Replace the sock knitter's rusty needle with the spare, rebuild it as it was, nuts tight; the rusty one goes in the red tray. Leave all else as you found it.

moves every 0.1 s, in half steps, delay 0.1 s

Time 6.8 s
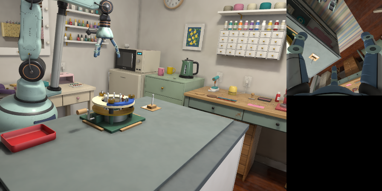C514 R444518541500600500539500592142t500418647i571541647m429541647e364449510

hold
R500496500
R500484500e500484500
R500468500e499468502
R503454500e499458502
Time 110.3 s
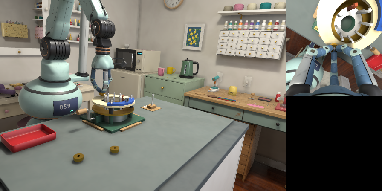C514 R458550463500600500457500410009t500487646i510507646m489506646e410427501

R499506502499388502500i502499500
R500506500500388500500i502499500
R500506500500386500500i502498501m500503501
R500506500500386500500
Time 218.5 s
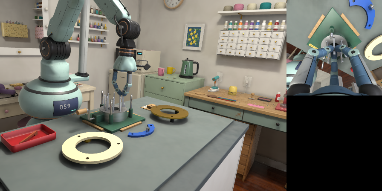C514 R482549452496600497456496410003t500490646i509505647m492505647e425436493

R500508500
R501508498
R500508500500502500500
R500510500
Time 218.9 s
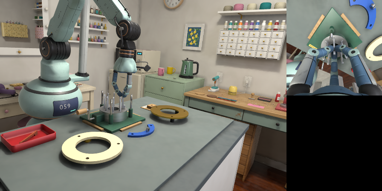C514 R482551452496600498455496411003t500490646i509505647m492505647e426437492

R500510500
R500506500
hold
R500502500
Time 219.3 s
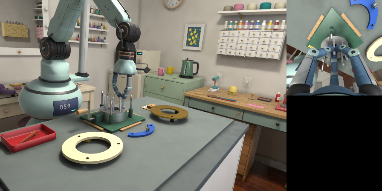C514 R482553452496600498454496411003t500490646i509505647m492505647e427437492

hold
hold
hold
R500504500
R500510500
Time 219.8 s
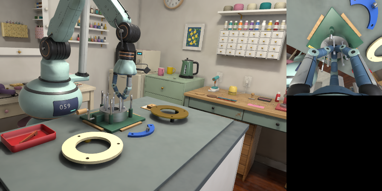C514 R482553452496600498454496411003t500490646i509505647m492505647e427438492

R500512500
R500510500
hold
R498502499
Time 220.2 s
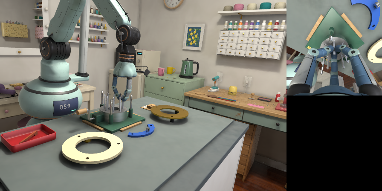C514 R482555452496600498454496411003t500490646i509505647m492505647e428438491

R500502500
hold
R500500500
hold
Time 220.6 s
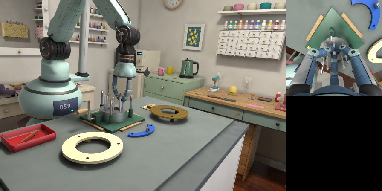C514 R482555452496600498454496411003t500490646i509505647m492505647e428439491

Rt500490500i510506500m490506500
Rt500485499i510506499m490506499
Rt500485499i510506499m490506499
Rt500494500i506504500m493504500
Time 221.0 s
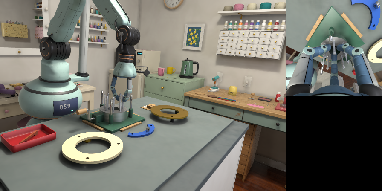C514 R481555452496600498454496411022t500479646i516509646m484509646e428438491

Rt500501501i502501501m498501501
Rt500504501i500500501
Ri499499501
Rm501499500
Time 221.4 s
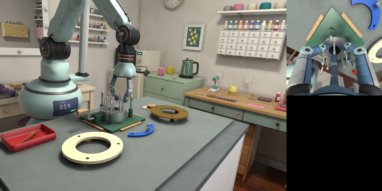C514 R481555452496600498454496411028t500478646i519511646m481511647e428438491

hold
hold
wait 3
R500486500t500488500i510506500m490506500
R500472500t500476500i521512500m479512500
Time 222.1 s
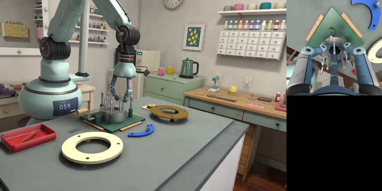C514 R481555452496600498454496411027t500478646i519511647m481511647e428438491

R500464500501500498500t500467500i529517500m471517500
R500466500502500496500t500464500i532519500m467519500
R500466500t500464500i533519499m467519499
R504466500501492498500t500467495i533519492m467519492
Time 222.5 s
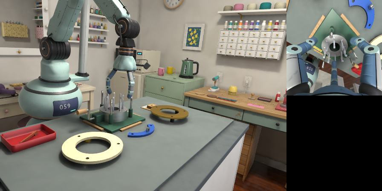C514 R481548452498600499454498411107t500437647i552530648m447530648e425436493

R527470508503460499500t500466485i533519484m467519484
R551476519503424499500t500471481i527516482m473516482
R572486524501406498500t500484487i517510487
R584496528501404498500t500492493
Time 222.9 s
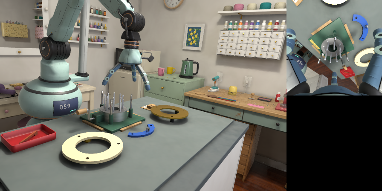C514 R489542455499600499491499400142t500398634i591553633m409553632e425435494

R588502529501404498500t500494494
R590506530501402498500
R588510529500404500500
R588516529500402500500
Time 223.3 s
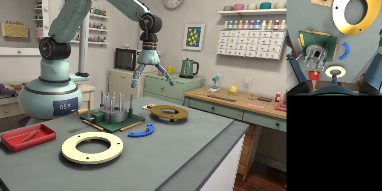C514 R508542461500600500559500419142t500391627i595555629m406555630e435442495

R586524528500406500500
R581530529501406498500
R576542526501402498500
R563550520501406498500
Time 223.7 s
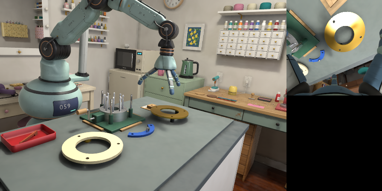C514 R526548467499600500598501479142t500391627i595555629m406555630e449454495

R543554516498404499500
R523548508498414499500
R509530504501446498500
R502510501501480498500
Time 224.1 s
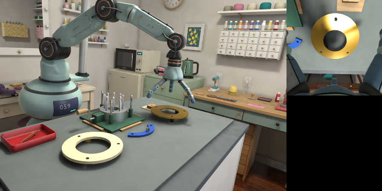C514 R534558470499600500590501543142t500391627i595555629m406555630e457465495

hold
R500500500
R500500500500500500500
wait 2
R500514500
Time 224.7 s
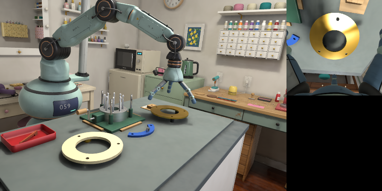C514 R535559470500600500588500547142t500391627i595555629m406555630e458465495

R500530500
R498546499
R498554499
R500558500
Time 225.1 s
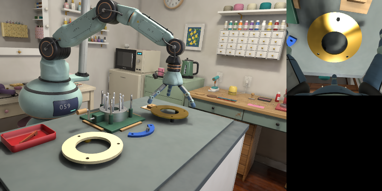C514 R534564470500600500588500547142t500391627i595555629m406555630e459468495

R500552500
R500540500
R500522500
R500512500
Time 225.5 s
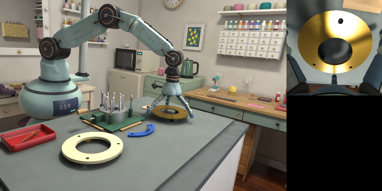C514 R534575470500600500588500547142t500391627i595555629m406555630e461473494

hold
hold
hold
R500498500t500512510i489493509m511493509
R502498501
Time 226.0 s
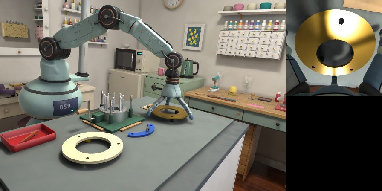C514 R534577470500600500588500547142t500391627i595555629m406555630e462473494

Rt500511508i490494507m510494507
Rt500514510i493496505m507496505
Rt500512508i492495506m503498502
Rt500504501i491495505m510495505
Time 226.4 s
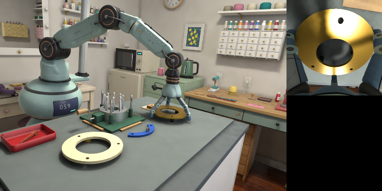C514 R535577470500600500588500547142t500405639i584548638m416548638e462473494

Rt500518506i471483512m530483512
Rt500533509i451471511m549472511
Rt500538510i445468509m556469509
Rt500537509
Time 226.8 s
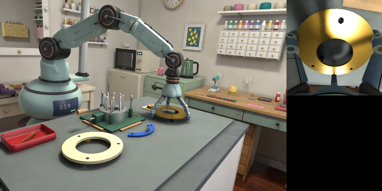C514 R535576470500600500588500547142t500409640i581546639m420545639e462473494

Rm554472508
hold
hold
hold
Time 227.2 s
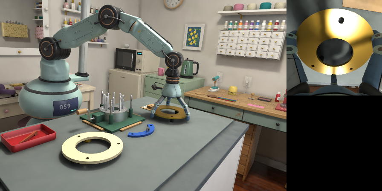C514 R535576470500600500588500547142t500409640i580546639m421544639e462473494

hold
hold
hold
R500498500m554473508
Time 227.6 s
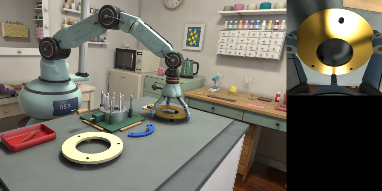C514 R535576470500600500588500547142t500409640i580546639m421544639e462473494

R500496500
R500494500
R500490500
hold
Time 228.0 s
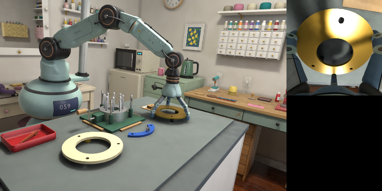C514 R535576470500600500588500547142t500409640i580546639m421544640e462473494

Rm555474508
hold
hold
R498488499
R498482499
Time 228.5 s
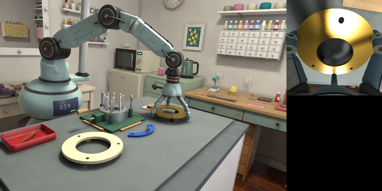C514 R535576470500600500588500547142t500409640i580546639m421545640e462473494

R500476500
R500468500
R499464502
R497462501
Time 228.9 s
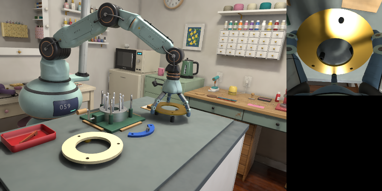C514 R535571470500600500588500547142t500409640i581546639m421545640e461471494

R494446499
R486422496
R469406490
R451408486
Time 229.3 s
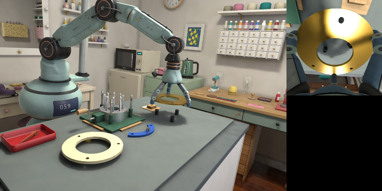C514 R533558470500600500588500547142t500409640i581546639m421545640e457465495

R434420481
R421432475
R413448473500498500500
R408458471t501536509i445469509m554474508
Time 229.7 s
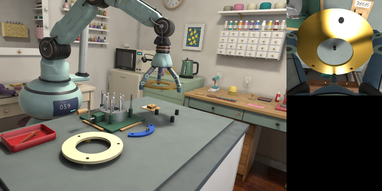C514 R518543465501600500588500547142t500409640i581546639m421545640e445450495

R401468470
R400478469
R398488468
R398496468
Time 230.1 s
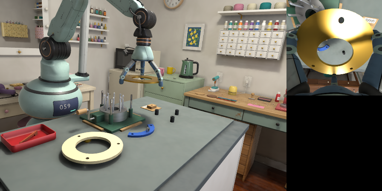C514 R497538458501600500588499548142t500409640i581546639m421545640e430438496

R401506470
R409516474
R426526479
R449532486
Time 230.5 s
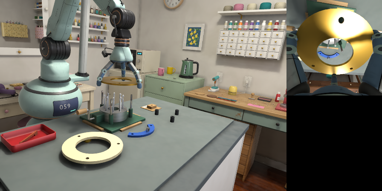C514 R477541452501600500588499548142t500409640i581546639m421545640e419432496

R475532493
R493526497
R500518500499500502500
R499514502
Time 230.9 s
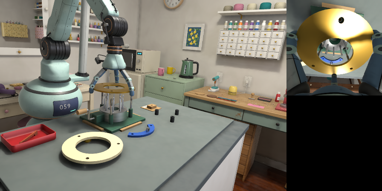C514 R472549451500600500588500548142t500409640i581546639m421545640e418432494

R499508502
R500500500
R502496501
Rt501536509i444469508
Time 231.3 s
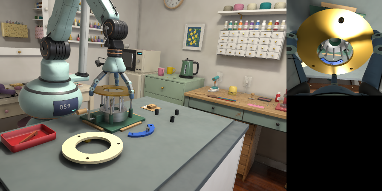C514 R472551451500600500588500548142t500409640i581546639m421545640e420433493

hold
Rt501536509
Rt501536509
Rt501535509
R498496499t501535509
R498502499t501535509
R499508502t501535509
R501508503t501535509
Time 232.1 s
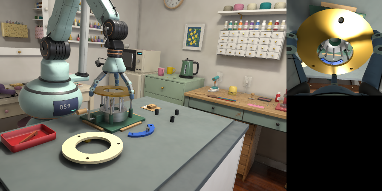C514 R472552451500600500588500548142t500409640i580546639m421545640e420434492

R500504500t501535509i443469508
Rt501535509
Rt501535509
R499502502t501535509m554475508
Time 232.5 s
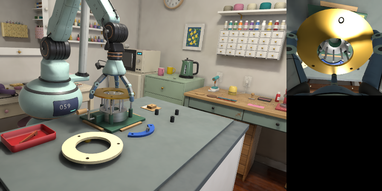C514 R472554451500600500588500548142t500409640i580546639m421545640e421434492

R499510502t502535509
R500508500t502535509
Rt502535509
Rt502535509
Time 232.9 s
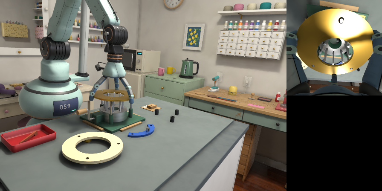C514 R472556451500600500588500548142t500409640i580546639m421545640e422435491

Rt502535509
R499496502t502535509
R499506502t502535509
R499518502t502535509
R500524500t502535509
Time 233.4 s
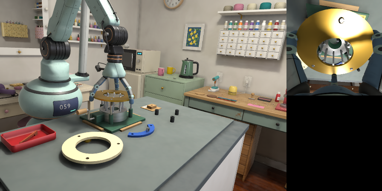C514 R472557451500600500588500548142t500409640i580546639m421545640e422435491

R500520500t502535509
R497510501t502535509i443468508
R497500501t502535509
Rt502535509
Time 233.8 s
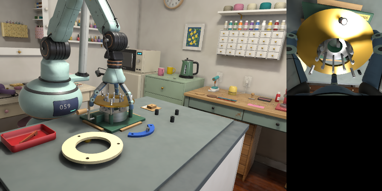C514 R472562451500600500588500548142t500409640i580546639m421545640e425437489

Rt502535509
R500496500t502534509
R500508500t502534509
R500522500t502534509
R499530502t502534509
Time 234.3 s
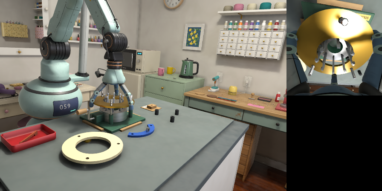C514 R472563451500600500588500548142t500409640i580546639m421545640e425438488

R499528502t502534509
R499518502t502534509i442468508
R500508500t502534509
Rt502534509
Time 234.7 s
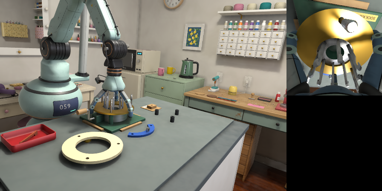C514 R472570451500600500588500548142t500409640i580546639m421545640e428441486

Rt502534509
R498498499500500500500t502534509
Rt502534509
Rt502534509
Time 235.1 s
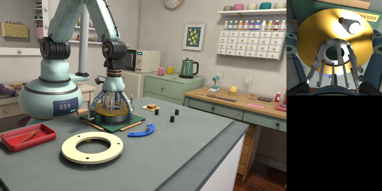C514 R472570451500600500588500548142t500409640i580546639m421545640e428441486

R500502500t502525508i456476511m540481510
R500500500t501508503i486492507m513494506
Rt500499499i501500500m499500500
R500498500t500497498i502501498m498501498
Rt500496497i503502498m497502498
Rt500482485i512508491m487508491
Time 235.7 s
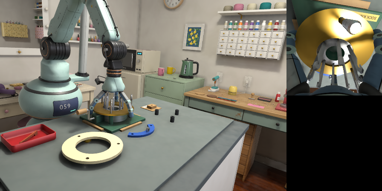C514 R472570451500600500588500548142t500406638i584548637m418547637e428441486

R500496500t500484487i514509489m485509489
R500476500t500490493i508505493m490506493
R500454500t500496498i502501499m497502498
R500442500
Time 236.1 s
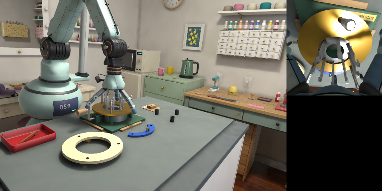C514 R472567451500600500588500548142t500392628i594555629m404555628e427440486

R499440502
R500440500
R500442500
R500442500
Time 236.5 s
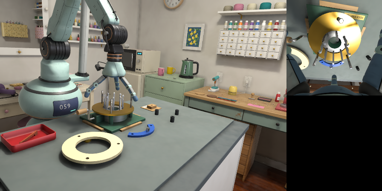C514 R472554451500600500588500548142t500391627i596555629m405555629e421435491

R500446500
R500466500
R500490500
hold
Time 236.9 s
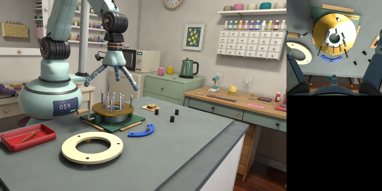C514 R472545451500600500588500548142t500391627i596555629m405555629e417431495

hold
R520498509500486500500t500506505i494497504m506497504
R539496520500474500500t500512510i488493508m512493508
R556496528500470500500t500511509
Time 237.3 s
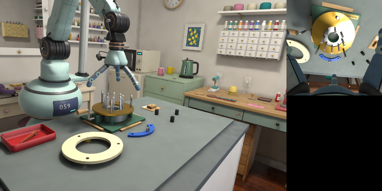C514 R475544452500600500585500553142t500394630i592553632m408553632e418432495

R563496531500470500500t500514510i491495506m509495507
R564496534500470500500t500513508i489494508m511494508
R564494534500468500500t500512508i490494508m510494508
R566496535501468498500t500509505i491494507m511494507
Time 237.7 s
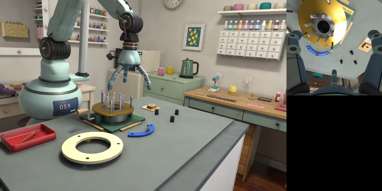C514 R488543459500600500570500571142t500411642i579546641m421546641e424434496

R565496532501470498500t500508503i490494504m510494504
R565498532500470500500t500507501i489494502m510494502
R564498534500470500500t500505501i490495501m512493501
R564498534501470498500t500504500i489494500m510494500
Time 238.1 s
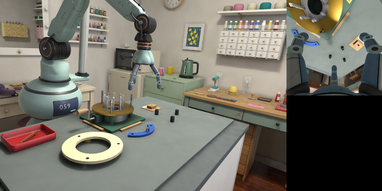C514 R502543466499600500552500585137t500422647i566538647m435538647e432438497

R565500532501470498500t500506500i490494500m510494500
R561502530500470500500t500509500i490494500m510494500
R557504529500470500500t500510500i490494500m510494500
R546510524501470498500t500509500i490494500m510494500
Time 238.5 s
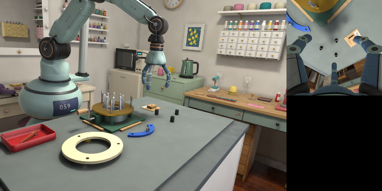C514 R515542473499600500531500595111t500431647i553531647m448530647e440444499

R532516517499472497500t500508500i490494500m510494500
R517524510498482499500t500508500i490494500m510494500
R505528503t500509500i490494500m510494500
R501534498t500510500i490494500m510494500
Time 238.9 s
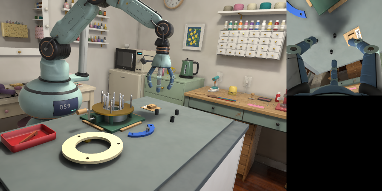C514 R521547476500600499515501599085t500442647i541524647m460523647e445448500

R498534499t500510500i490494500m511494500
R500536500t500509500i490494500m511494500
R500534500t500511500i489494500m510494500
R500534500t500512500i495498500m505497500
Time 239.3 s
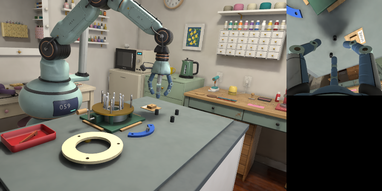C514 R521554476500600500515500599058t500454647i529517647m472516647e448451499

R498534499t500513500i495497500m504498500
R500534500t500513500
R500534500t500504499i493496498m507496498
R500532500t500514494i480488490m519489490
